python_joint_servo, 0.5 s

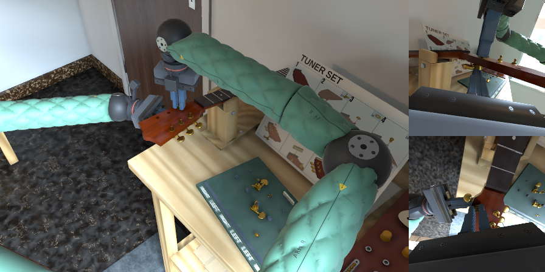R joints 103 13 -89 88 -77 94 -112, 761 144 1025, 0 0 -100, 13 -99 0, 9. L joints 80 59 -91 105 15 44 -112, 762 155 973, 6 -98 17, -100 -6 0, 0. Torso joints 518. Base. Camera 73 -295 1719, 62 33 -71, 46 -89 -1
right.servo_j([1.803, 0.232, -1.556, 1.537, -1.352, 1.642, -1.961])
right.gripper.move(0.009)
left.servo_j([1.403, 1.035, -1.594, 1.832, 0.270, 0.769, -1.962])
left.gripper.move(0.000)
torso.move(0.518)
base.move(0.000, 0.000, 0.000)

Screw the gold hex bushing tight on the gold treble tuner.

right.servo_j([1.866, 0.233, -1.638, 1.539, -1.288, 1.577, -0.844])
right.gripper.move(0.000)
left.servo_j([1.398, 1.034, -1.585, 1.833, 0.282, 0.770, -1.969])
